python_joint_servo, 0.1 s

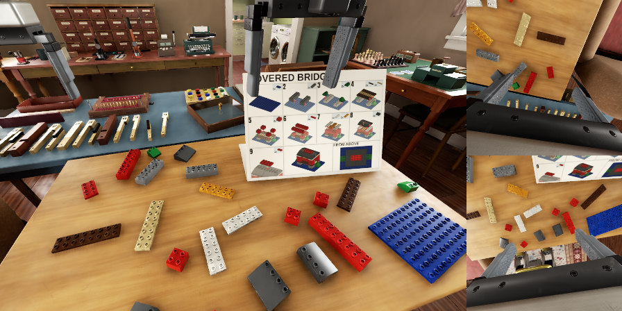R joints 151 39 -119 100 -44 97 -128, 361 -180 326, 0 0 -100, 0 -100 0, 110. L joints 130 27 -118 65 -56 99 -149, 515 211 294, 0 0 -100, 0 100 0, 110. Torso joints 303. Base. Camera 123 -24 409, 76 -22 -62, -28 -96 0
right.servo_j([2.639, 0.679, -2.075, 1.750, -0.766, 1.694, -2.234])
right.gripper.move(0.110)
left.servo_j([2.270, 0.478, -2.055, 1.127, -0.972, 1.731, -2.595])
left.gripper.move(0.110)
torso.move(0.303)
base.move(0.000, 0.000, 0.000)

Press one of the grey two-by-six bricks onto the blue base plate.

right.servo_j([2.636, 0.678, -2.077, 1.747, -0.767, 1.694, -2.237])
left.servo_j([2.266, 0.474, -2.056, 1.120, -0.972, 1.732, -2.598])
base.move(0.007, 0.000, -0.012)
